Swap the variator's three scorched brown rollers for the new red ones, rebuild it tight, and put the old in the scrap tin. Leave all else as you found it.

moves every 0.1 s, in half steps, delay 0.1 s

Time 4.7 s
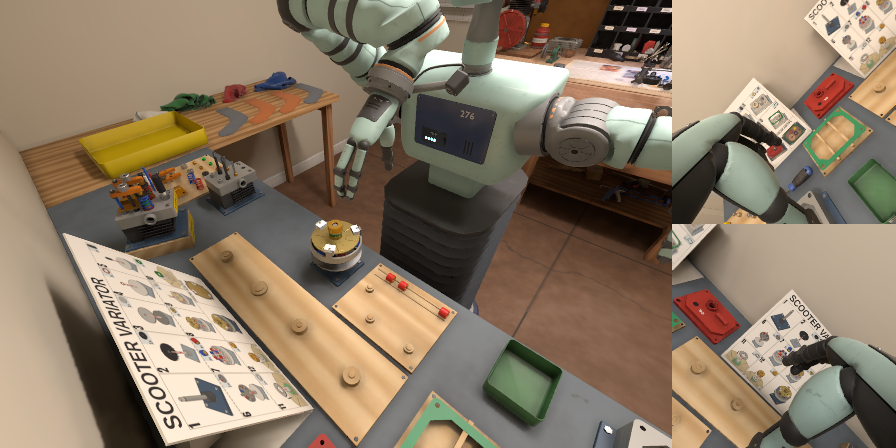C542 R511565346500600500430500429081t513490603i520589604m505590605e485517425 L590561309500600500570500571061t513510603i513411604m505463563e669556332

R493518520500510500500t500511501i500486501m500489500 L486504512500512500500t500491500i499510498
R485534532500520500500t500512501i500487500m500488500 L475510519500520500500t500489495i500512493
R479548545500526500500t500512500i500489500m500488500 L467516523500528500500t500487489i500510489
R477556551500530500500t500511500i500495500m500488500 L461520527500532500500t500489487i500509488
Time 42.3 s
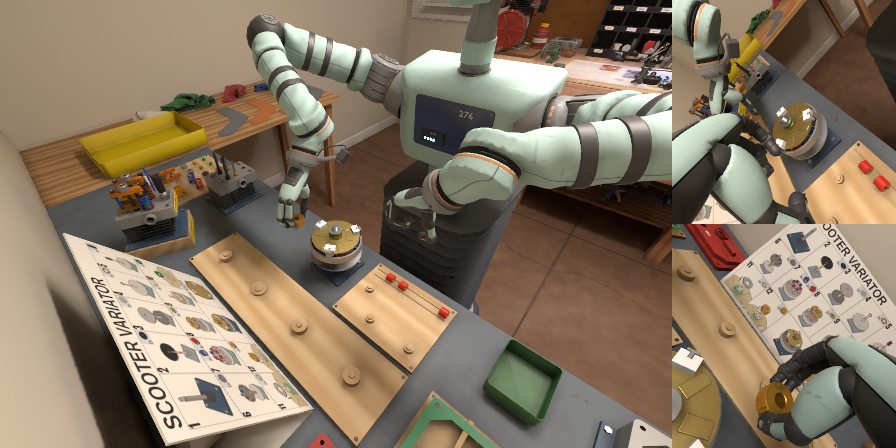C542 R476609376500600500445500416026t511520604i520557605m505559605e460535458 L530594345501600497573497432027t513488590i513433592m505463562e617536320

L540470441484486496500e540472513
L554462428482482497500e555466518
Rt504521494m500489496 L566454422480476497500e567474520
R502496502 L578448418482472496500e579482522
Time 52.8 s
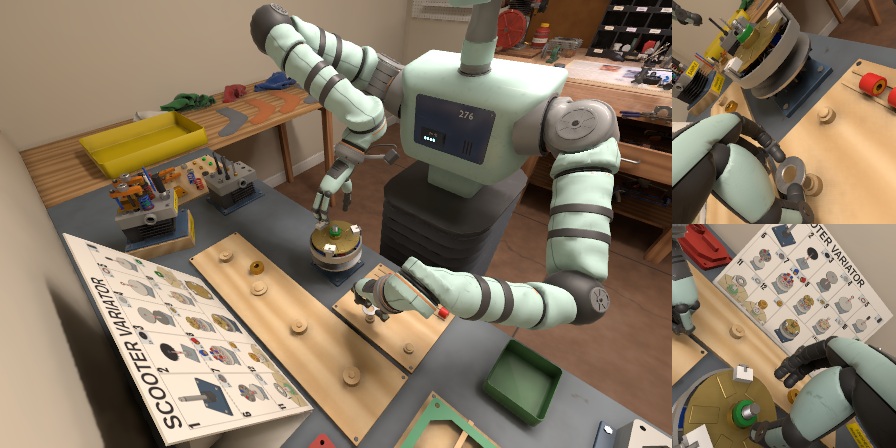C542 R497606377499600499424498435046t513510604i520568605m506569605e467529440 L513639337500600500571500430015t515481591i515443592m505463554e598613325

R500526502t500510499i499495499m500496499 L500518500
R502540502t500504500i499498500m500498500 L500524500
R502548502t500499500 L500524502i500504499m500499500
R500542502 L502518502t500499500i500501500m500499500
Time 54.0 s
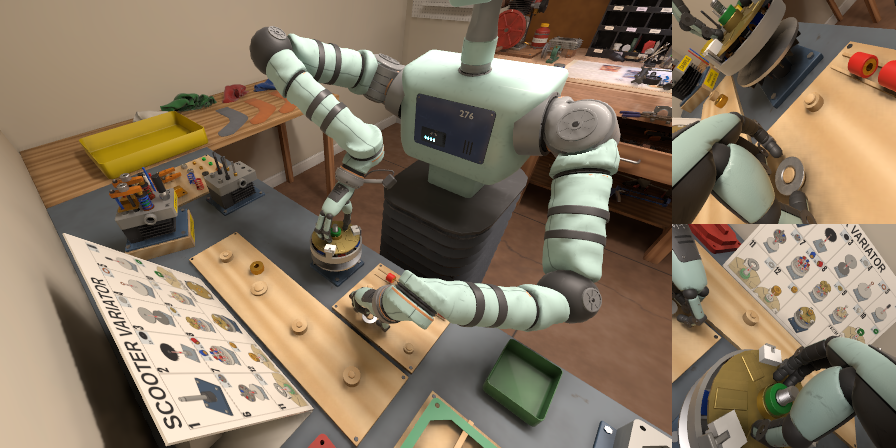C542 R497620377499600499424498435035t513514604i520562606m506561605e466538433 L513646337500600500571500430026t514488591i513434592m505464558e598616328

Rt500512500i500494500m500495500 Lm500500504
Rt500502500m500499500
Rt501506498i499495498m499496498
Rt501514496i498492497m499492497
Rt502519494i498490497m499490496
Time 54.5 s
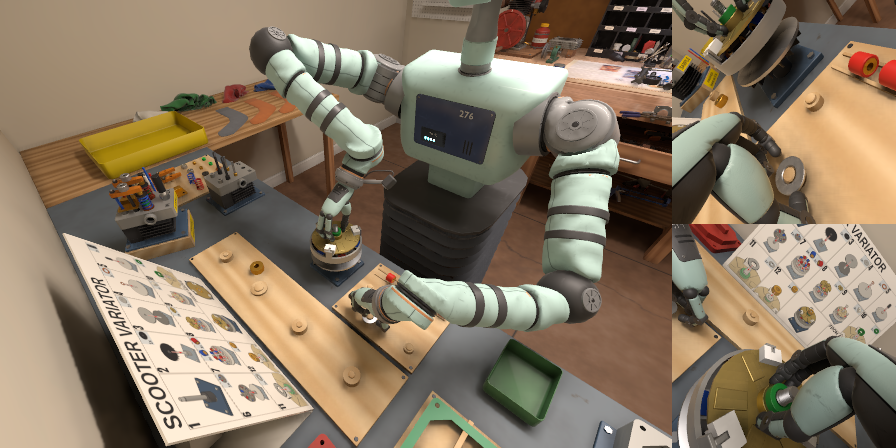C542 R497621377499600499424498435024t513520604i520556605m505558605e466538433 L513646337500600500571500430026t513488591i513434591m505464562e598616328

L502488502t499504501i499494502m500500501
Rt502519494i499489497m500489496 L502474502t499509506i499490507
R500500502i499488497 L500458502e492486490
L500440500e490478486
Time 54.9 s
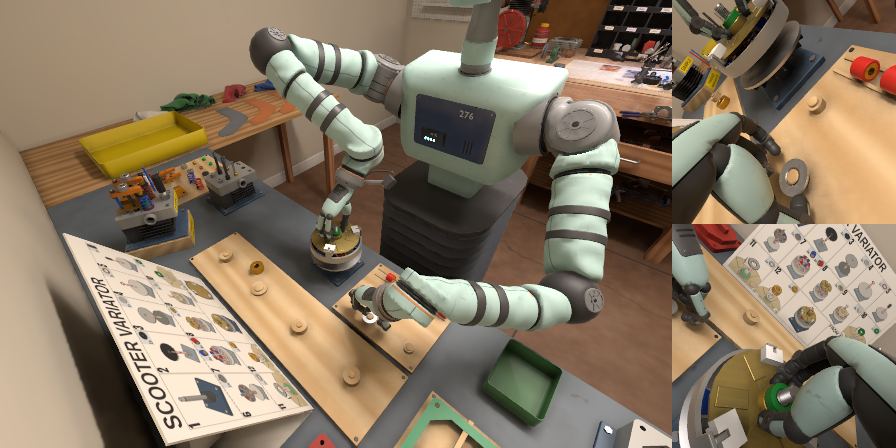C542 R497621377499600499424498435022t513522604i520556605m505557605e466538433 L513643337500600500571500430035t513493595i512427596m505464562e598615326

L500440502t500502502
L500452502
L502470502
hold
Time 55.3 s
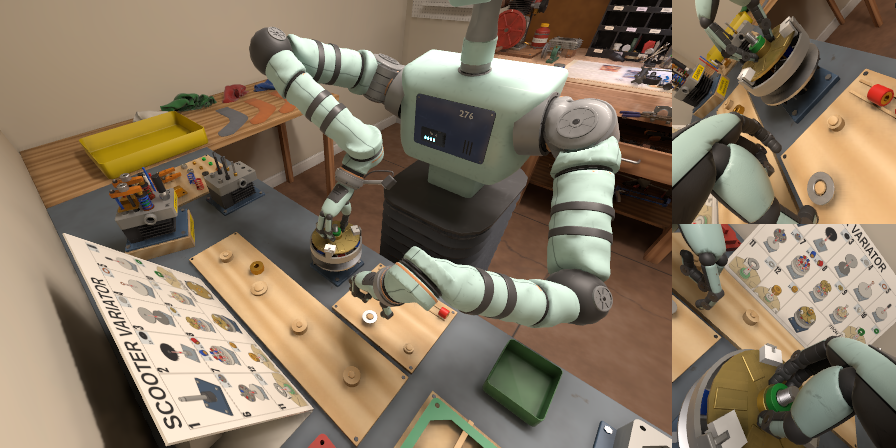C542 R497621377499600499424498435022t512521604i521555605m505556605e466538433 L513632337500600500571500430040t513497598i512424598m505464563e596610323

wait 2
L500496502
hold
Lt500502501i500498502
Lt500506504i500494505
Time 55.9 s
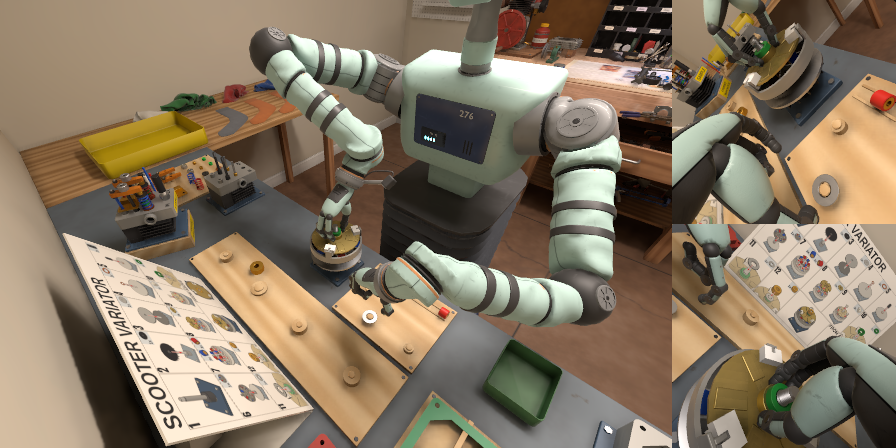C542 R497621377499600499424498435022t512521604i521555605m505556605e466538433 L513631337500600500571500430041t513497598i512424599m505464563e596609323

Lt502510506i500491506
Lt502511504i501491503
Li501494500
Lt499504500
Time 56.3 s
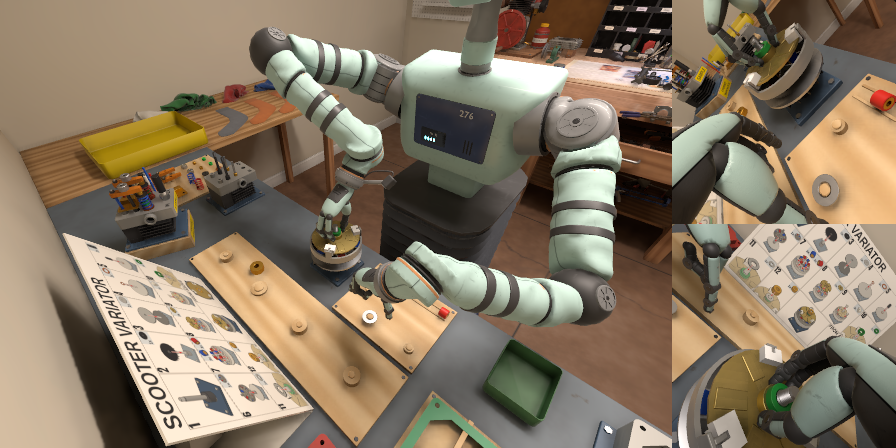C542 R497621377499600499424498435022t512521604i521555605m505556605e466538433 L513631337500600500571500430059t514510604i513412604m505464563e596609323

hold
hold
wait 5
R502492502t502518495m500491497 Lt500493502i500508502
R502484502t502517495i498490497 Lt500487502i500514502
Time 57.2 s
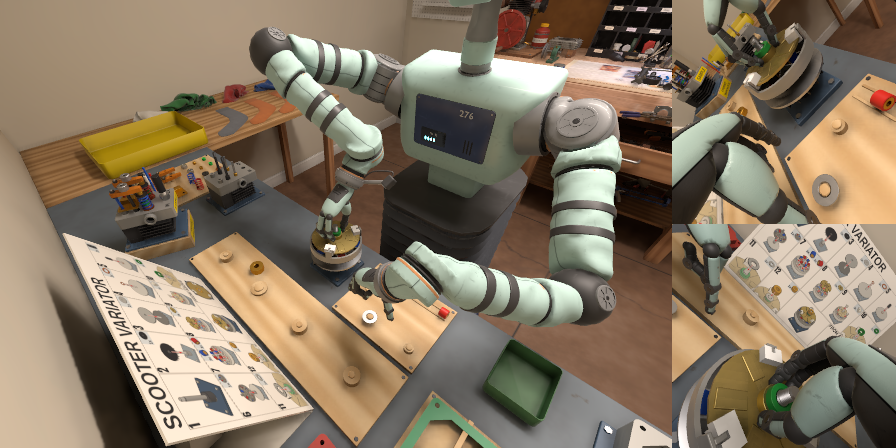C542 R497621377499600499424498435022t512521604i521555605m505556605e466538433 L513631337500600500571500430060t513511603i513411604m505464563e596610323

R502478502t501513497i498492498m500493498 Lt500485501i500516501
R502472504t501513497 L502496502t500489500i500512500
R502462504 Lt500492499i500511500
R500456502 Lt500490499i500512500
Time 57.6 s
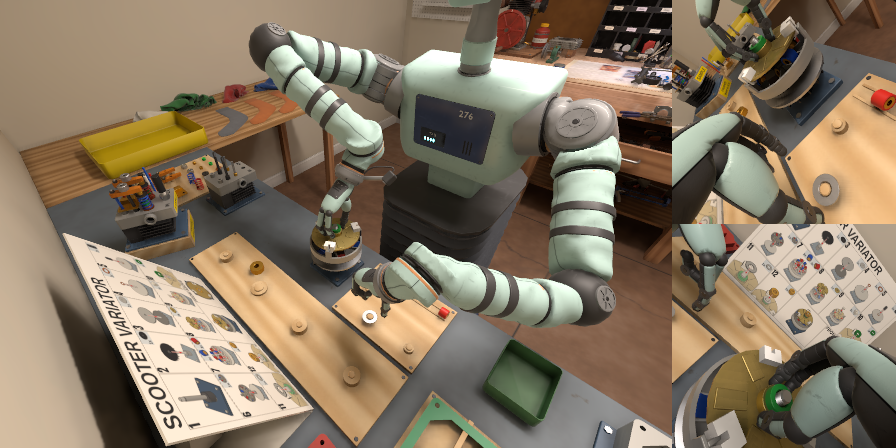C542 R497617377499600499424498435023t512521604i521555606m505557605e466534435 L513631337500600500571500430035t513495605i513429605m505464563e596609323

R490454502 Lt500488500i500511500
R474462505 L502496502t500489500i500505500
R442474508 L500482502t499500500i500502500
R414488508 L500464502t500496499i501508498m500500499
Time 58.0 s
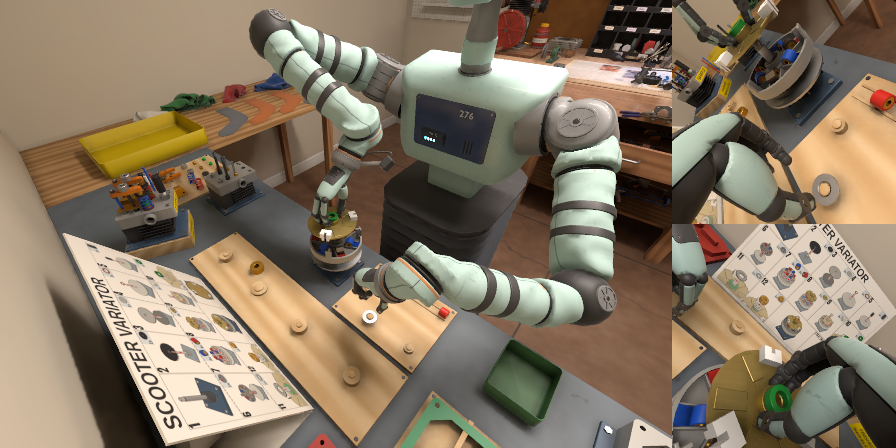C542 R492609378499600499424498435023t512520604i520555605m505556605e464531444 L513631337500600500571500430018t513483605i513440605m505464563e596609322

R400494511 L498438508500504500500t500497500i500502500m500499500
R396496513 L498420516500508500500t500497500i500502500
R396502513 L497424538500520500500t500492499i500507499m500500498
R396508513 L496442556500530500500t499500500i500499500m499500500
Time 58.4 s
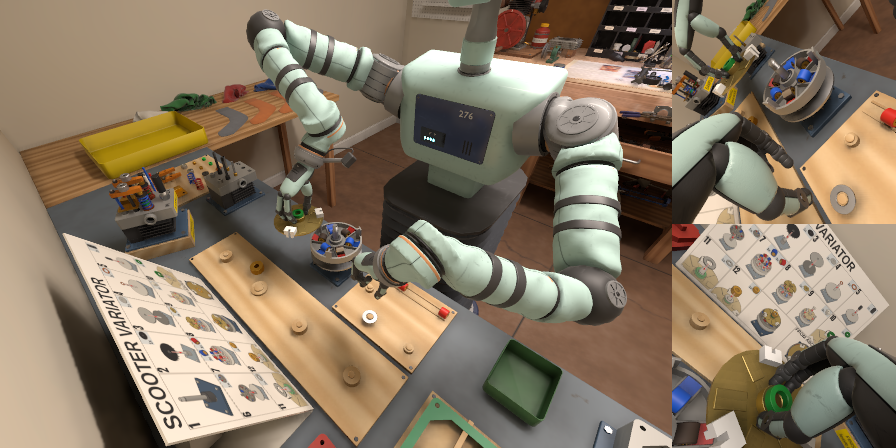C542 R470608380499600499424499435023t512520604i520555605m505556605e460535460 L512617339500600500568500427014t513480604i513444605m505463562e592600318

R398516513e491520534 L492462564500536500500t500500501m500500501
R400524511 L490478566500536500500t500502501
R402530511 L486486566500536500500e445494522
R404536511 L482488565502538500500e441494528
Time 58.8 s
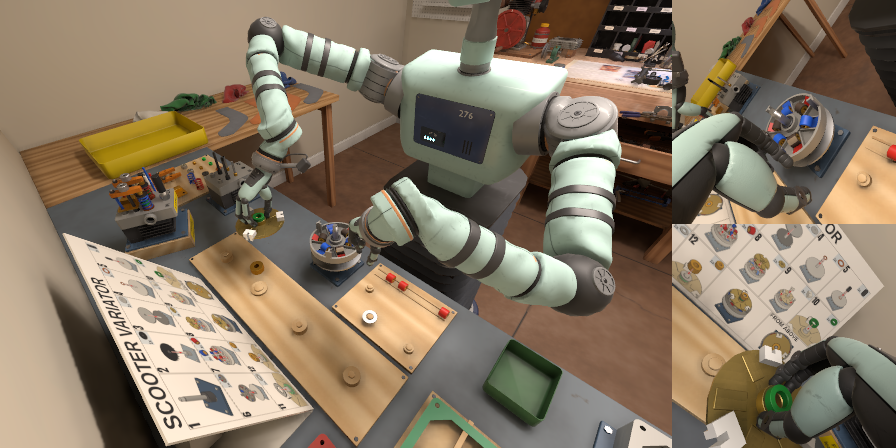C542 R447614382499600499424499435023t512520604i520555605m505556605e458540466 L510610353500600499546500411014t513479605i513443605m505463563e582595321

R408538511 L474490563502536500500e437488532
R416540508 L464494561500536500500e431486538
R440544506 L454502559500536500500e425484548
R466546503 L446504556500536502500e424480558
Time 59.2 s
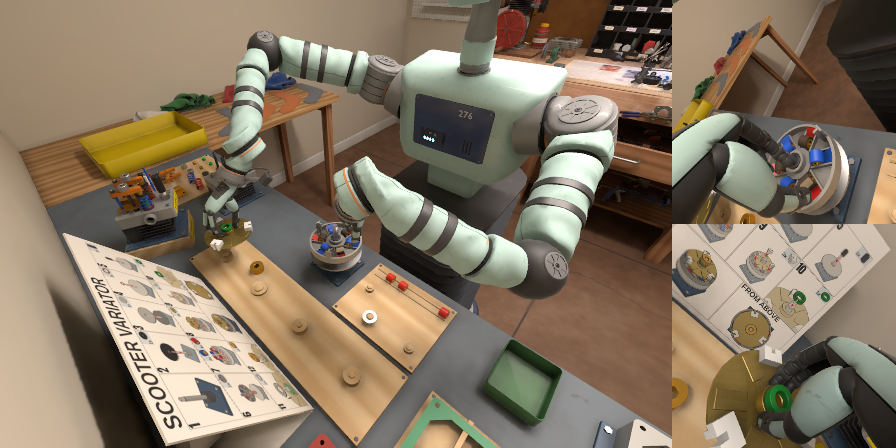C542 R427624384499600499424499435023t512520604i520555605m505556605e456547466 L502609367500600500519500402014t513480605i513443605m506463563e567592329

R488548500 L445504552500534502500e428476564
R500550500 L451504545500530502500e434476564
R504542498 L465502535500522502500
R504530500 L479500523500514502500
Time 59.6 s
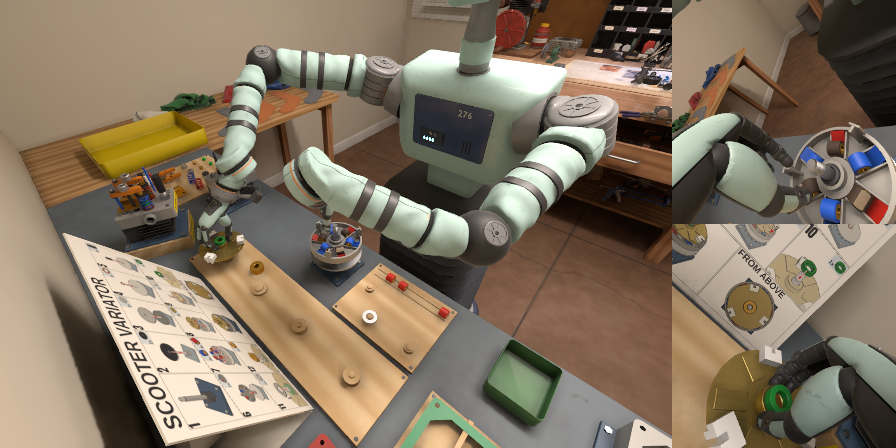C542 R424635385499600499424498435023t512520604i520555605m505556605e454554463 L490611378500600500495500400014t513480605i513443605m506463563e553587342

R506512500 L492498510
hold
R506494500
hold
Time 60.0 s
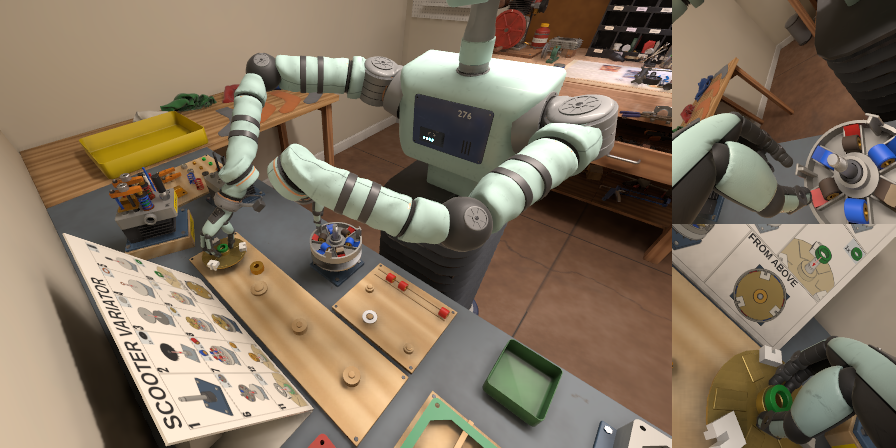C542 R424639384499600499424498435023t512520604i520555605m505556605e454555463 L488611380500600500490500400014t513480605i513443605m506463563e552586344

hold
hold
hold
R506494500 L506498498
hold
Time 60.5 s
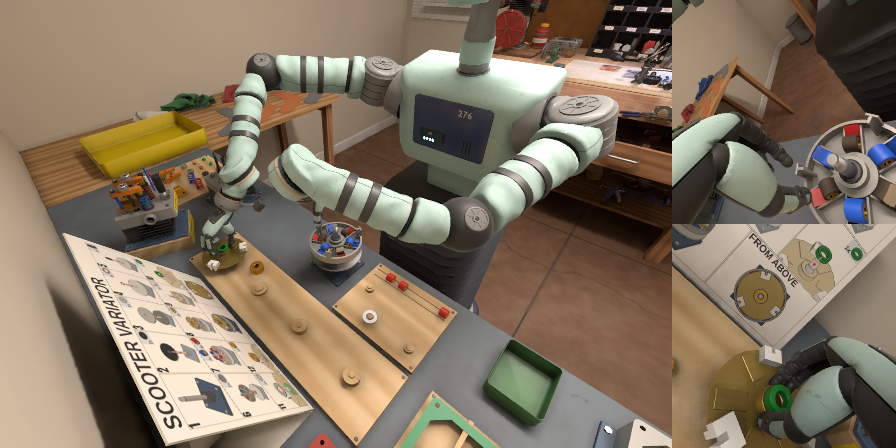C542 R424639384499600499424498435023t512520604i520555605m505556605e454555463 L488611380500600500491500400014t513480605i513443605m506463563e552586343

hold
hold
hold
L504506502500506500500
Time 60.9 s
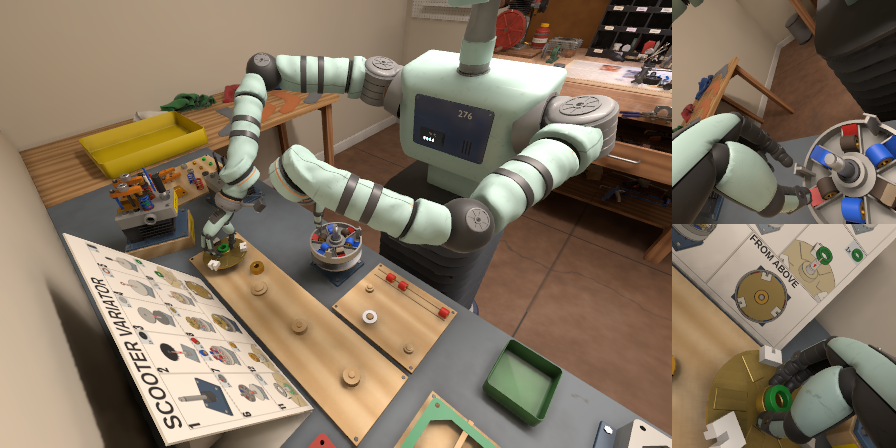C542 R424639384499600499424498435023t512520604i520555605m505556605e454555462 L488611380500600500491500400014t513480605i513443605m506463563e552587343

L504520502500512500500
L504534502500518500500
L506542502500522500500
L506536502498518500500
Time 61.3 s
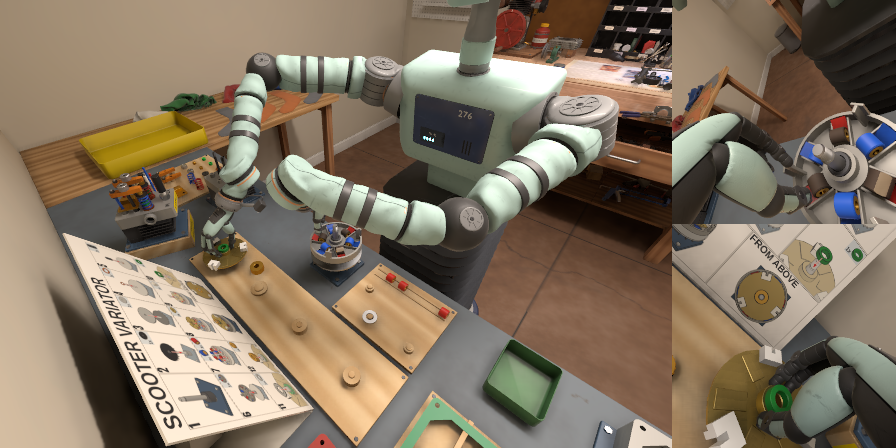C542 R424639384499600499424498435023t512520604i520555605m505556605e454555462 L488619380500600501478501402014t513480605i513443605m506463563e551589347

L504528500498510502500t500495499i499501500
L504522500t500493499i499504500
L504516500500502500500t500494500i500504500
L504508500i500504500
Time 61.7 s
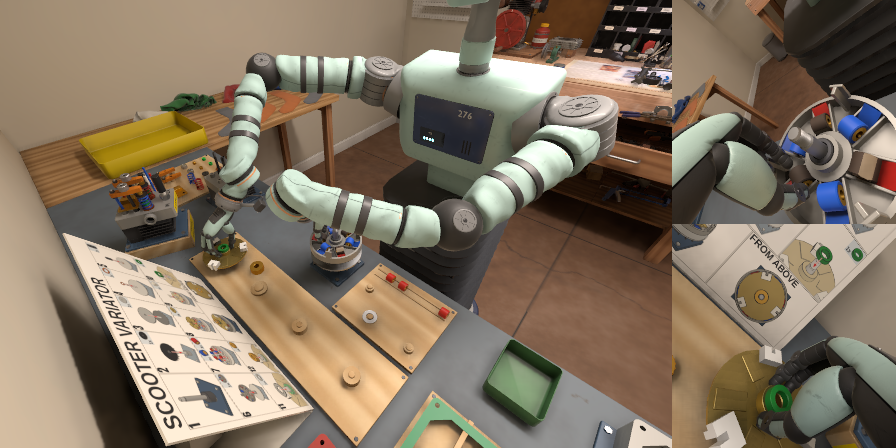C542 R424639384499600499424498435023t512520604i520555605m505556605e454555462 L488625380500600500473500404007t513474604i513445605m506463563e550591349

Lt500502500i501504500
Lt500499500i500501500
Lt501492498i501506498m500500499
L504494500t502485495i502511496m500500497
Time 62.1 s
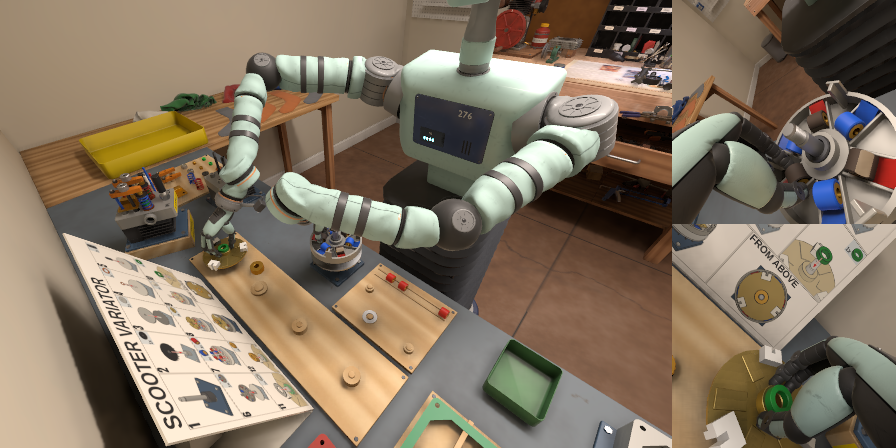C542 R424639384499600499424498435023t512520604i520555605m505556605e454555462 L488625380500600500473500404006t513474605i513448605m506463563e550591349

L504484500t501483494i502514495
L504474500500498500500m500500497
L504462500500492500500t501485495i502515495m500500497
L504452500500486500500
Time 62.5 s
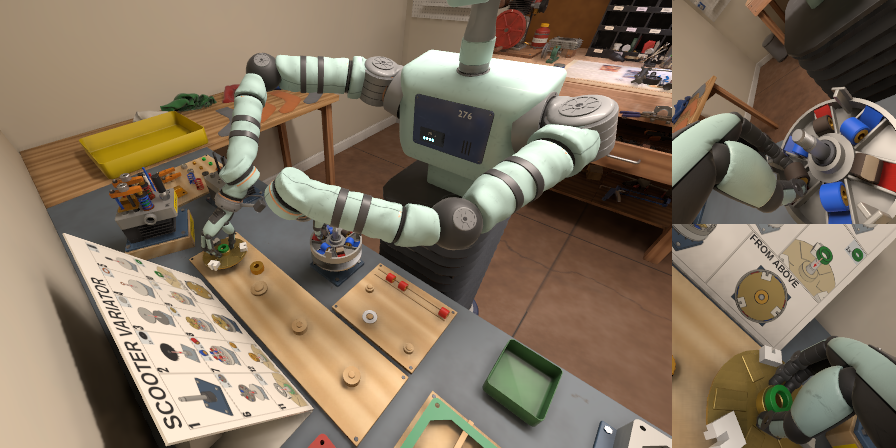C542 R424639384499600499424498435023t512520604i520555605m505556605e454555462 L488620380500600500476500403004t513472604i513448605m506463559e550589347

L508438500500480502500m500500497
L516434492500474502500
L539454469500472500500
L567480446502470500500t502485495m500500498
